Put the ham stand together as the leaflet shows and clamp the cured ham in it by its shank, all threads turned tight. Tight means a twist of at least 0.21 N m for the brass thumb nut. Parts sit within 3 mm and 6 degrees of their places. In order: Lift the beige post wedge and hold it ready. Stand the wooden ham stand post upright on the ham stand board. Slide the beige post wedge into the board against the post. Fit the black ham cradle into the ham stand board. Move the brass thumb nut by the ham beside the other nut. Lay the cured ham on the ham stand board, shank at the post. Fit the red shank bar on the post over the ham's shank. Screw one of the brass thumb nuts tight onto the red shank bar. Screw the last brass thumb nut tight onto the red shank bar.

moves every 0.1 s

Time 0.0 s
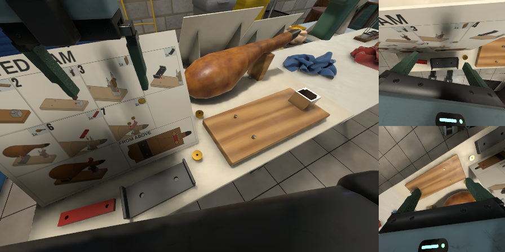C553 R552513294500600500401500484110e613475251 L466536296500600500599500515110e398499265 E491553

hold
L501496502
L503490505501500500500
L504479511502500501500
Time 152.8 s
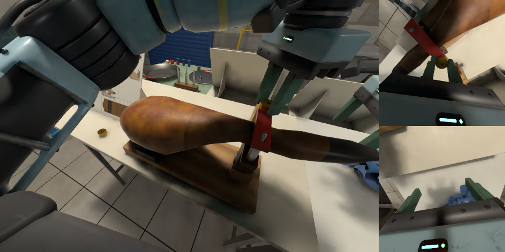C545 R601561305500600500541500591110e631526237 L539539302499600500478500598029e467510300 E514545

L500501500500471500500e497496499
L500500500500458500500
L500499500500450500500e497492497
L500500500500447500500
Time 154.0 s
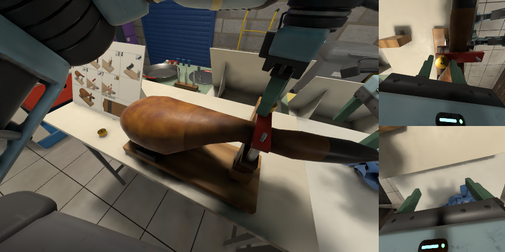C545 R601561305500600500541500591110e631526237 L539539302499600500442499419040e464499295 E514545

L500500500500447500500
L500499500501447500500e500488492
L500500500501446500500
L500500499500446500500e500488491
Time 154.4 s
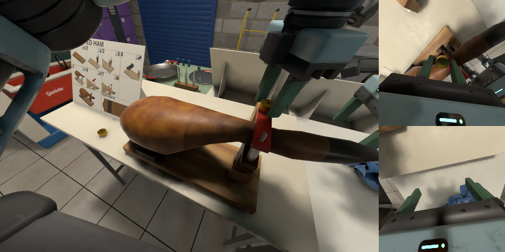C545 R601561305500600500541500591110e631526237 L539539302499600501509501400040e464494292 E514545

L500500500500446500500
L500500500501446500500e501488490
L500500500500447500500
L500499500500447500500e501496496
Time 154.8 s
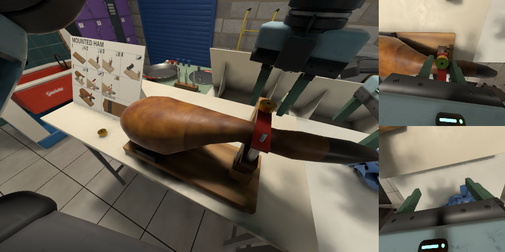C545 R601561305500600500541500591110e631526238 L539539302498600500584501446040e464490288 E514545

L500500500500448500500
L500500500501449500500e500500499
L500500500501449500500e499502502
L500500500500449500500
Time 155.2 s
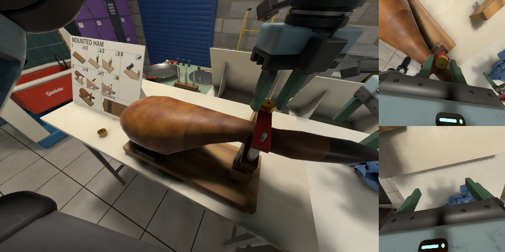C545 R601561305500600500541500591110e631526237 L539539302498600500599502511040e465490288 E514545

L500500500500448500500e499501501
L500500500501448500500
L500500500501449500500e499501501
L500499500501454500500e499504504
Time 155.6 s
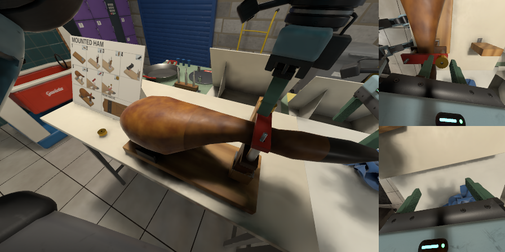C545 R601561305500600500541500591110e631526238 L539539302498600499556501583040e465489288 E514545

L500501500500461500492e499509508
L500500500500483500500e499510509
L500500501500511500492
L500500500500533500492
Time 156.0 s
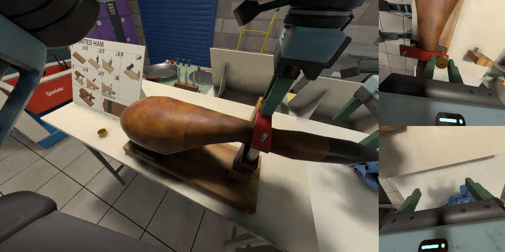C545 R601561305500600500541500591110e631526237 L539539302498600499542501591029e464493291 E514545

L500501500499546500492e500510507
L500501500499553500500
L500501500499554500492
L500501500499554500500e501510506
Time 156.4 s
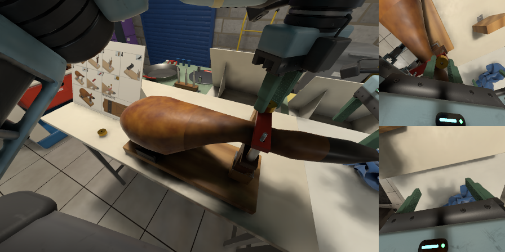C545 R601561305500600500541500591110e631526237 L539539302499600500596501528028e465498295 E514545

L500501500499554500500
L499501500499554500500
L499501500499554501500e502510505
L500501500500554501500
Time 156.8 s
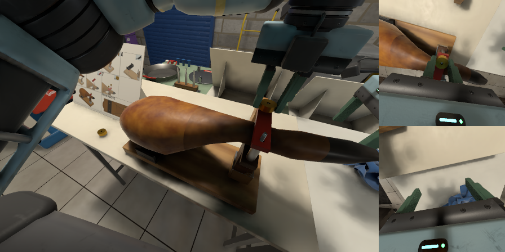C545 R601561305500600500541500591110e631526237 L539539302499600500586501449028e465502297 E514545

L500501500500554500500
L500501501500554500500e502508504
L499501501499554500500
L499501500499554500500
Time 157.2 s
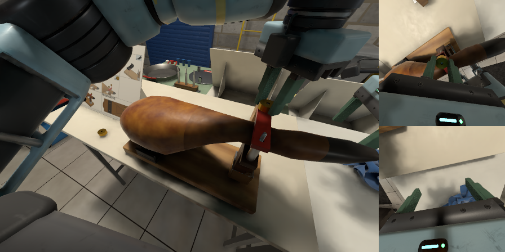C545 R601561305500600500541500591110e631526238 L539539302499600500522500402028e466506299 E514545

L500501500500554500500e502507503
L500501500500554501500
L500501500499554501500
L500501500499554500500e499500500
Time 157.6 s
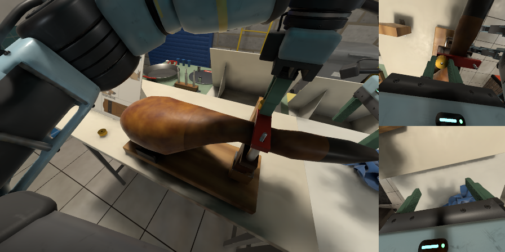C545 R601561305500600500541500591110e631526237 L539539302499600500444500417028e467510300 E514545

L499501500499554500500e497496499
L499501500499554500500
L500501500500555500500e500502501
L500501500500555500500e499496499
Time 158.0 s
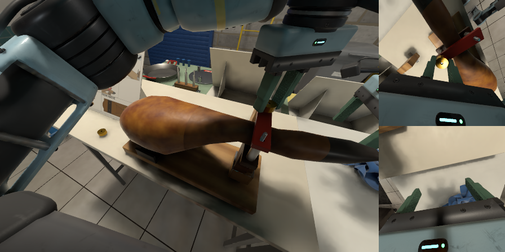C545 R601561305500600500541500591110e631526237 L539539302500600500401500485028e467509300 E514545

L500502501500554500500
L500502501499554501500e502506501
L500502500499554501500e500499499
L500502500500554500500e499496499
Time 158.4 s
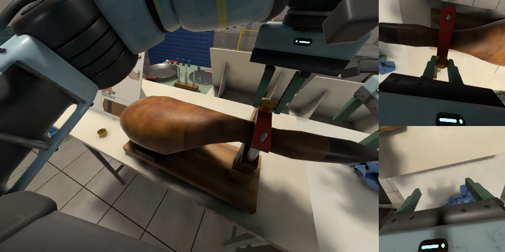C545 R601561305500600500541500591110e631526237 L539539302499600499421500561028e467509300 E514545

L500502500500554500500
L500502501499549500500e500501500
L500502501499540500500e498496499
L500501500499526500500
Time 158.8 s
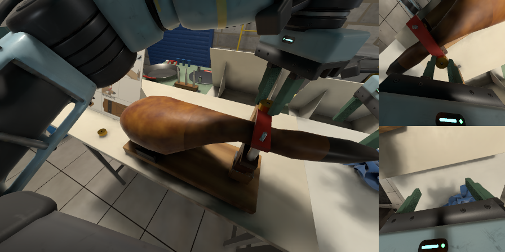C545 R601561305500600500541500591110e631526238 L539539302499600499471500596028e467509300 E514545

hold
L500501500500502500500
hold
L500501500500500500511
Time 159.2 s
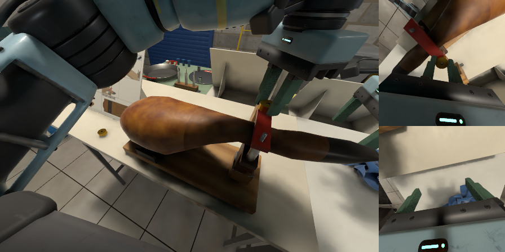C545 R601561305500600500541500591110e631526238 L539539302499600500481500598029e467509300 E514545

L500501500500492500500
L500501500500479500500
L500500500500465500500e498494498
L500500500500455500500
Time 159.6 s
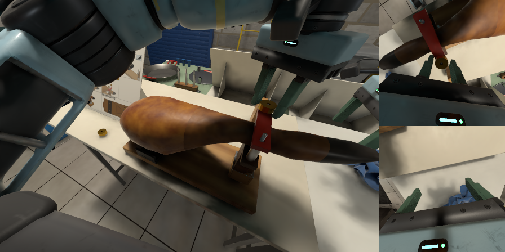C545 R601561305500600500541500591110e631526237 L539539302499600499453500588039e466508299 E514545

L500499500500449500500e497490496
L500500500500448500500
L500499500500448500500
L500500500500448500500e498491496
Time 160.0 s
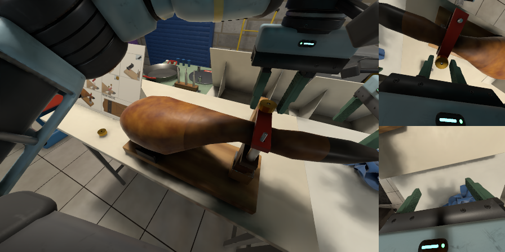C545 R601561305500600500541500591110e631526237 L539539302500600499402500521039e465505298 E514545

L500500500501448500500
L500499500501448500500e498489495
L500499500500449500500
L500500500500449500500e499489494
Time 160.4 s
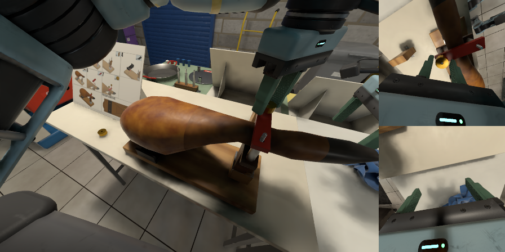C545 R601561305500600500541500591110e631526238 L539539302500600500416500446039e464500296 E514545

L500501500500448500500
L500500500500448500500e499488492
L500500500500448500500
L500499500500448500500
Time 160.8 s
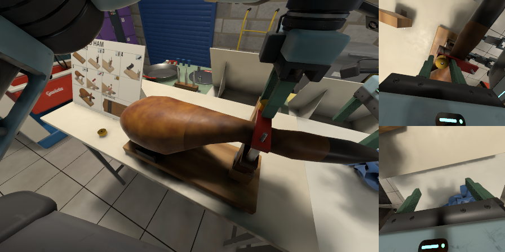C545 R601561305500600500541500591110e631526237 L539539302500600500479500402039e464495293 E514545

L500500500500448500500e501490492
L500500500500448500500e501494495
L500500500501448500500
L500500500500449500500e501501501
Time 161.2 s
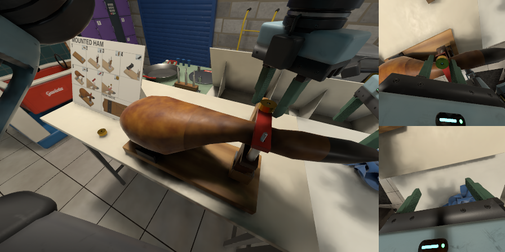C545 R601561305500600500541500591110e631526237 L539539302499600501555501416039e464492291 E514545

L500500500500449500500
L500500500500448500500e501501501
L500500500500453500500e501504503
L500501500500462500492e501507505
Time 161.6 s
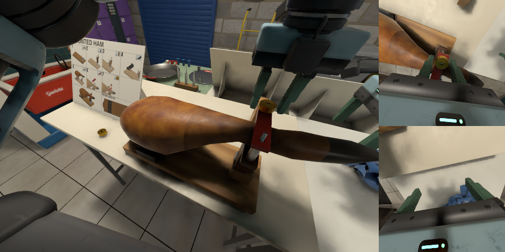C545 R601561305500600500541500591110e631526237 L539539302499600500596501473037e464493291 E514545

L500500500500484500500
L500500500500510500492
L500500500500531500500
L500500500500543500500
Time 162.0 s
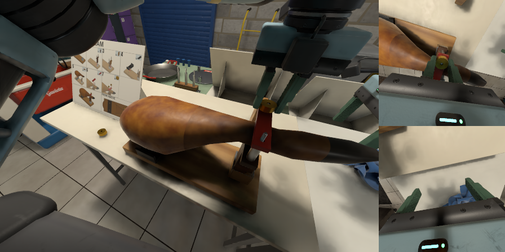C545 R601561305500600500541500591110e631526237 L539539302499600500592501461028e464496293 E514545

L500500500499549500492
L499500500499550500500e501510507
L499500500500550500500
L499500500500550500500
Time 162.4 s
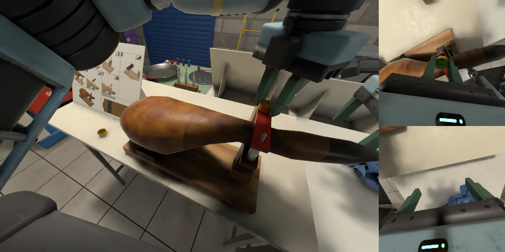C545 R601561305500600500541500591110e631526237 L539539302499600500532501405028e464501297 E514545

L499500500499551500500e502508504
L499500500499551500500
L499500500499550500500
L500500500499550500500e503509504
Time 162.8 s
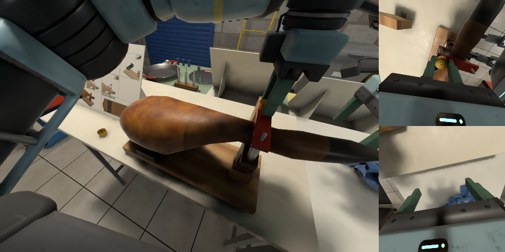C545 R601561305500600500541500591110e631526237 L539539302500600500458500409028e465505299 E514545

L500500500500537501500
L500500500500517501500
hold
hold
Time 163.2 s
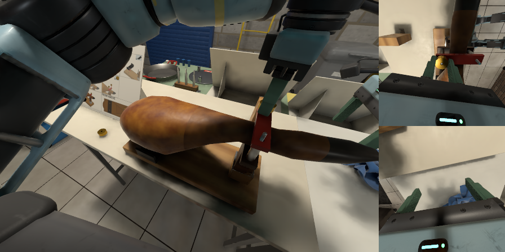C545 R601561305500600500541500591110e631526237 L539539302500600500437500422028e466507299 E514545

L499500501500506500500
L499500501500512500500
L499500501500517500500
L500500500500520501500
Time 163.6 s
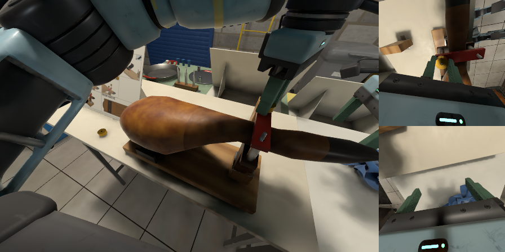C545 R601561305500600500541500591110e631526238 L539539302500600500425500433028e466508300 E514545

L500500500500522501500e502500499
L499500501500522501500
L499500501500522501500e499495498
L499500501500522501500e499493497
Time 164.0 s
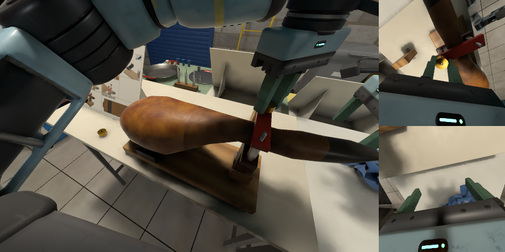C545 R601561305500600500541500591110e631526237 L539539302500600500406500465028e466507299 E514545

L499500500500522501500
L499500500500523501500
L499500501500523501500
L499500501500522501500
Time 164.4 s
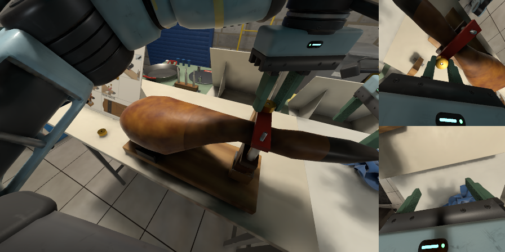C545 R601561305500600500541500591110e631526238 L539539302500600500400500498028e466508300 E514545

L499500501500522501500e501501500
L500500501500522501500e500496498
L500500500500517501500e499494497
L500500500500511501500
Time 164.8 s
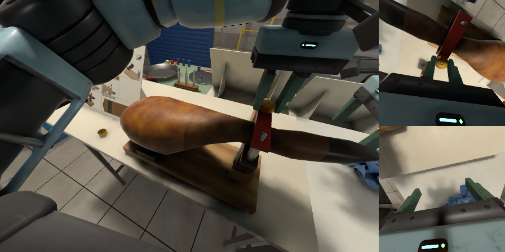C545 R601561305500600500541500591110e631526237 L539539302499600500403499525028e466507299 E514545

L499500500500508500500e499497499
L500500500500499500500
hold
hold
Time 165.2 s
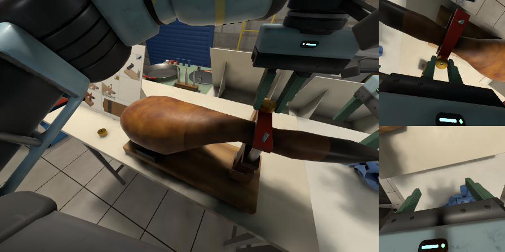C545 R601561305500600500541500591110e631526237 L539539302499600501403499526028e466506299 E514545

hold
hold
L500500501500499500523
hold
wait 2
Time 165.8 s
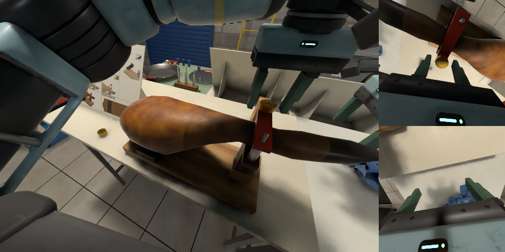C545 R601561305500600500541500591110e631526237 L539539302499600501403499525051e466506299 E514545

hold
hold
R500498500 L500498499e503507503
R500492500e500503503 L500492499e507513505
R500484500e499503505 L500484499e510511504
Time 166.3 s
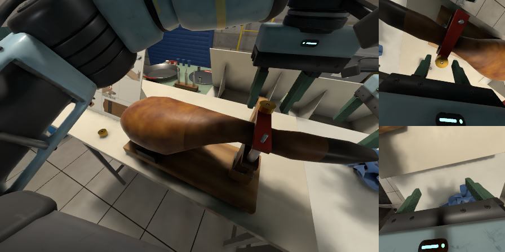C545 R601560306500600500541500591110e631528238 L539538302499600501403499525051e467510300 E514545

R499478500501500500500e498497505 L500478500e511503501
R499472500e496491505 L500473500e508491497
R500475500e496488504 L500476499501500500500e504483496
R500478500e497486503 L500478500e500479496
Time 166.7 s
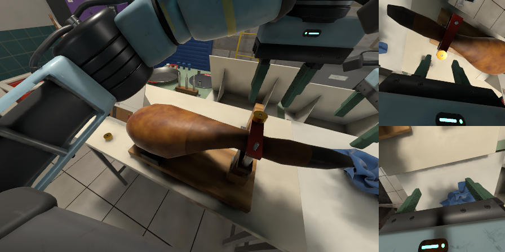C545 R601558308500600501541499591110e630533243 L540536304500600501403499525051e471516302 E514545

R500478500e496485502 L500478500e500478496
R500479500e496485502 L500478500e500478495
R500482500e496486501 L500481500e500480496
R500485500e496487501 L500486500e499483497
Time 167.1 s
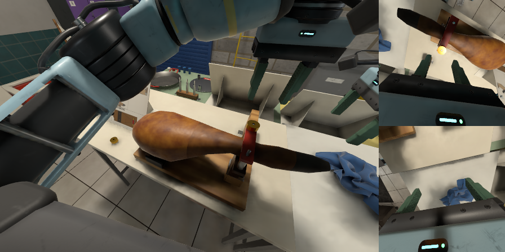C545 R602559311500600501541499591110e630537247 L541537307500600502403499525051e472517303 E514545

R500491501e497490500 L500491501499500500500e499487498
R500500501499500500500 L500499502
hold
hold
